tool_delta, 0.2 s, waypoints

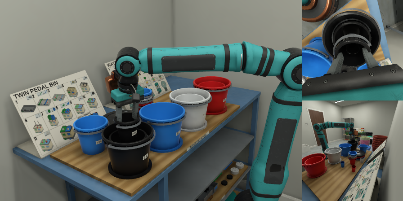R -109 495 1075, -10 98 15, -82 0 -57, 55. Camera 722, -2 37 93, 100 4 0

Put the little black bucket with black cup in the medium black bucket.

R504500523500501501504
